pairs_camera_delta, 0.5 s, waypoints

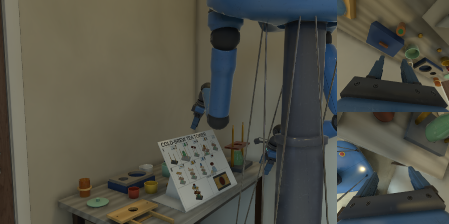R 505 291 1593, -22 86 45, 9 -44 89, 83. L 148 78 1704, -30 90 30, -28 22 -93, 46. Base. Camera 531, 0 -99 -11

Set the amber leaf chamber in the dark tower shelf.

R: position x=+0 y=+0 z=+0 | L: position x=-131 y=+11 z=-60 rotation rx=-10.6 ry=+21.9 rz=+10.3 | base forward=+0 left=+0 turn_left=+0.0
